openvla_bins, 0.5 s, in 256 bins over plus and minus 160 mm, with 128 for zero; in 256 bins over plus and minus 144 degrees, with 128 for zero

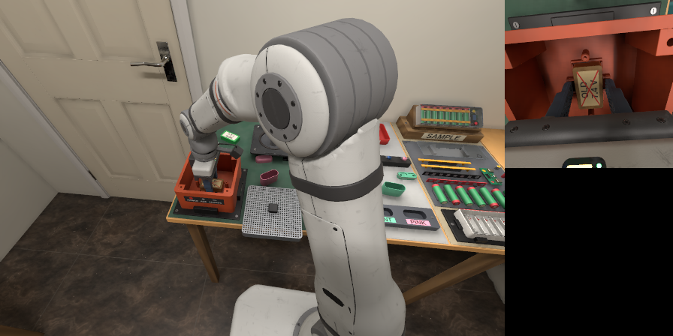R -123 44 689, 0 67 74, -11 74 -67, 47. Base. Head 8 48. Camera 579, 0 -67 -74

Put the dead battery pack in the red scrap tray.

128 130 130 128 128 128 72 128 128 128 128 128
